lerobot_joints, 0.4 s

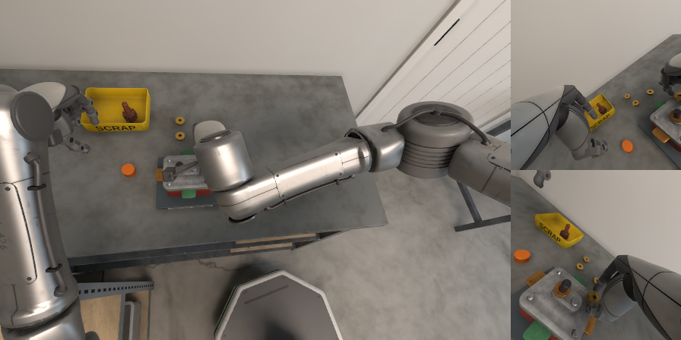R joints 62 6 -84 84 23 -87 102, 598 154 952, 0 0 -100, 99 -11 0, 12, tips 16 32 134, 17 72 134, 7 48 67, -12 47 60. L joints 24 29 3 103 42 -89 -2, 657 362 1049, -2 -10 -99, -94 33 -1, 29, tips 13 -20 134, 16 -82 136, 7 -47 80, -11 -44 71. Torso joints 886. Base. Camera 328 208 1506, 33 -26 -91, -33 -93 15
{"right_j1.pos": 61.5, "right_j2.pos": 5.8, "right_j3.pos": -83.8, "right_j4.pos": 84.2, "right_j5.pos": 23.4, "right_j6.pos": -87.3, "right_j7.pos": 102.1, "right_grip.pos": 11, "right_thumb_x.pos": 15.6, "right_thumb_y.pos": 32.3, "right_thumb_z.pos": 133.9, "right_index_x.pos": 16.7, "right_index_y.pos": 71.7, "right_index_z.pos": 133.6, "right_middle_x.pos": 7.3, "right_middle_y.pos": 48.5, "right_middle_z.pos": 67.4, "right_ring_x.pos": -11.6, "right_ring_y.pos": 46.9, "right_ring_z.pos": 60.1, "left_j1.pos": 24.2, "left_j2.pos": 29.1, "left_j3.pos": 3.4, "left_j4.pos": 103.4, "left_j5.pos": 42.3, "left_j6.pos": -89.0, "left_j7.pos": -2.2, "left_grip.pos": 28, "left_thumb_x.pos": 13.5, "left_thumb_y.pos": -19.6, "left_thumb_z.pos": 133.9, "left_index_x.pos": 15.8, "left_index_y.pos": -81.5, "left_index_z.pos": 135.7, "left_middle_x.pos": 6.9, "left_middle_y.pos": -47.1, "left_middle_z.pos": 80.1, "left_ring_x.pos": -10.7, "left_ring_y.pos": -43.7, "left_ring_z.pos": 71.0, "t1.pos": 885.6, "forward.pos": 0.0, "left.pos": 0.0, "turn_left.pos": 0.0}

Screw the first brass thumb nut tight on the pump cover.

{"right_j1.pos": 61.5, "right_j2.pos": 5.8, "right_j3.pos": -83.7, "right_j4.pos": 84.2, "right_j5.pos": 23.3, "right_j6.pos": -87.5, "right_j7.pos": 102.3, "right_grip.pos": 13, "right_thumb_x.pos": 15.6, "right_thumb_y.pos": 32.7, "right_thumb_z.pos": 132.8, "right_index_x.pos": 16.6, "right_index_y.pos": 75.7, "right_index_z.pos": 133.6, "right_middle_x.pos": 7.2, "right_middle_y.pos": 48.3, "right_middle_z.pos": 67.7, "right_ring_x.pos": -11.1, "right_ring_y.pos": 46.3, "right_ring_z.pos": 60.5, "left_j1.pos": 24.2, "left_j2.pos": 29.1, "left_j3.pos": 3.4, "left_j4.pos": 103.5, "left_j5.pos": 42.3, "left_j6.pos": -89.0, "left_j7.pos": -2.2, "left_grip.pos": 28, "left_thumb_x.pos": 13.7, "left_thumb_y.pos": -18.9, "left_thumb_z.pos": 133.9, "left_index_x.pos": 15.8, "left_index_y.pos": -81.5, "left_index_z.pos": 135.7, "left_middle_x.pos": 6.9, "left_middle_y.pos": -47.3, "left_middle_z.pos": 79.7, "left_ring_x.pos": -10.7, "left_ring_y.pos": -43.9, "left_ring_z.pos": 70.4, "t1.pos": 885.6, "forward.pos": -0.2, "left.pos": -0.2, "turn_left.pos": 0.0}
